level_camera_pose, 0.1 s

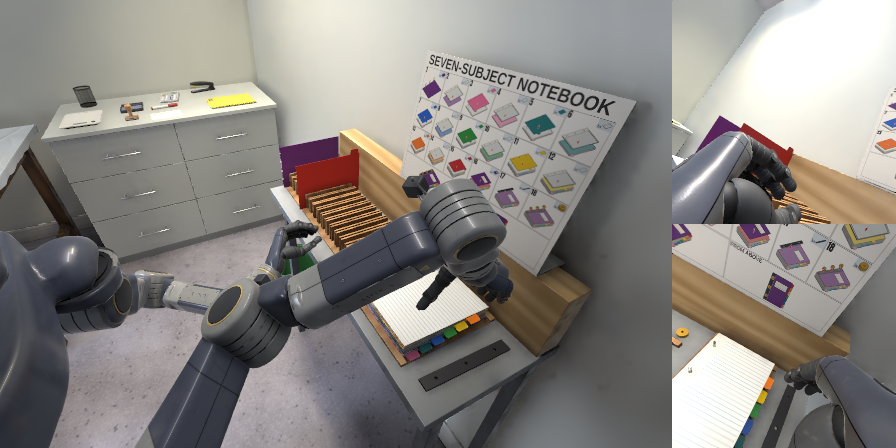R 185 414 368, -18 97 14, 89 10 43, 96, tips 15 -12 123, 21 106 124, 4 106 125, -13 107 122, -28 104 102. L -57 514 650, 89 3 46, 36 58 -74, 11, tips 15 -34 124, 22 -59 125, 4 -60 125, -12 -60 122, -28 -62 109. Base. Camera 594, 0 60 80, 100 1 0
R546603342482597514589510543096t500500500i500500500m500500500r500500500l500500500 L486628412589503546536558426011t500500500i500500500m500500500r500500500l500500500 B500500500

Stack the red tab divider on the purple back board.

L479627426587502549543543421011t500501500
